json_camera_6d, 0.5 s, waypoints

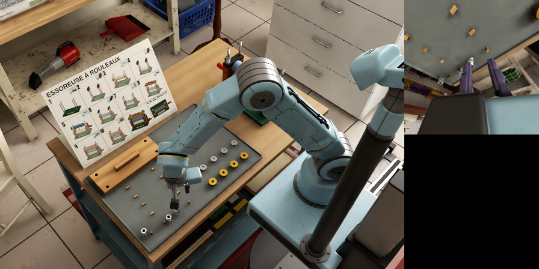R -80 179 1248, 0 63 78, 97 -19 15, 27. Base. Camera 1168, 0 -62 -78
{"arm": {"position": [-0.080, 0.179, 1.248], "rotation": [-0.242, -0.756, 0.608, 0.970, -0.188, 0.152], "gripper": 0.027}, "base": [0.000, 0.000, 0.000]}

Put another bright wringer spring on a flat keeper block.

{"arm": {"position": [-0.091, 0.217, 1.236], "rotation": [-0.209, -0.765, 0.609, 0.978, -0.159, 0.136], "gripper": 0.027}, "base": [0.000, 0.000, 0.000]}
